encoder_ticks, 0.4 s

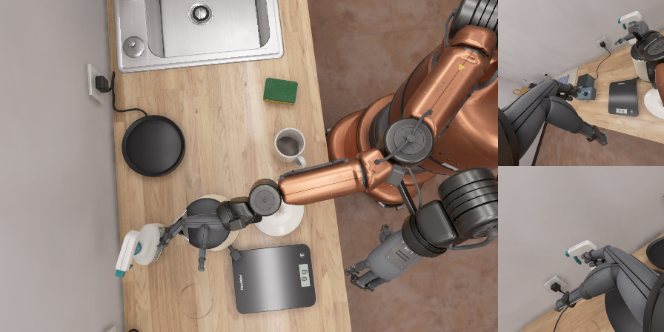R joints -10 94 -100 49 159 14 16, 814 -360 274, 96 23 -12, 21 -96 -16, 81, tips 13 -10 103, 18 89 104, 3 90 105, -11 90 102. L joints -37 47 2 56 -43 62 47, 579 -105 431, 0 0 -100, -100 0 0, 81, tips 13 10 103, 18 -89 104, 3 -89 105, -11 -90 102. Torso joints 273. Camera 667 -303 1086, -11 -8 -99, -63 78 1
1934,3123,913,2607,3861,2212,2225,81,13,-10,103,18,89,104,3,90,105,-11,90,102,1630,2586,2069,2681,1559,2758,2579,81,13,10,103,18,-89,104,3,-89,105,-11,-90,102,273

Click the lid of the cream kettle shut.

1962,3177,856,2578,3926,2200,2241,81,13,-10,103,18,89,104,3,90,105,-11,90,102,1630,2589,2069,2678,1560,2760,2577,81,13,10,103,18,-89,104,3,-89,105,-11,-90,102,273
